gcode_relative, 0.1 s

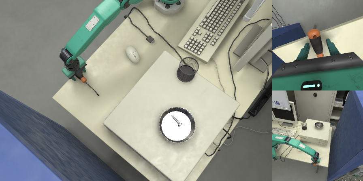R 390 -519 14, 0 0 -100, -62 79 0, 57. Camera 903 -245 1289, -30 1 -96, 10 99 -2

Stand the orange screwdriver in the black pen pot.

G91 G1 X0.0 Y0.0 Z-0.3 A0.0 B0.0 C0.0 S17.5
